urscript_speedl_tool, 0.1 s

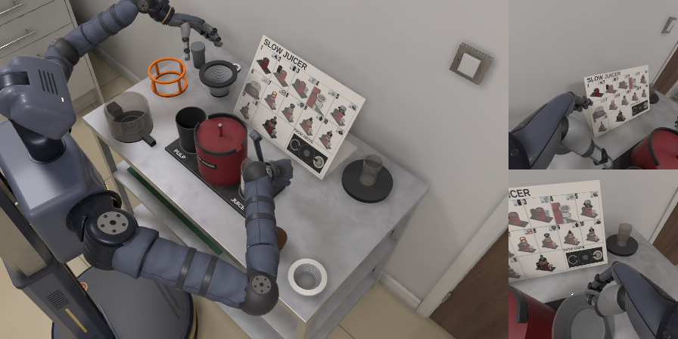R 57 1124 840, -28 80 53, 95 15 28, 0, tips 15 41 123, 23 50 125, 6 53 124, -10 42 56, -22 42 51. L -153 955 1176, 38 77 -52, -81 0 -59, 96, tips 15 12 123, 21 -106 124, 4 -106 125, -13 -107 122, -28 -104 102. Base. Camera 1245, 1 80 60, 100 -1 0

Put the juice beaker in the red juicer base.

speedl(in_tool([-0.006, 0.008, 0.033, 0.09, 0.30, 0.01]), a=5) # right
rq_move(254) # right
set_thumb([0.000, 0.000, 0.000]) # right
set_index([0.000, 0.000, 0.000]) # right
set_middle([0.000, 0.000, 0.000]) # right
set_ring([0.000, 0.000, 0.000]) # right
set_little([0.000, 0.000, 0.000]) # right
speedl(in_tool([0.000, 0.000, 0.000, 0.00, 0.00, 0.00]), a=5) # left
rq_move(0) # left
set_thumb([0.000, 0.000, 0.000]) # left
set_index([0.000, 0.000, 0.000]) # left
set_middle([0.000, 0.000, 0.000]) # left
set_ring([0.000, 0.000, 0.000]) # left
set_little([0.000, 0.000, 0.000]) # left
set_base([0.000, 0.000, 0.00])
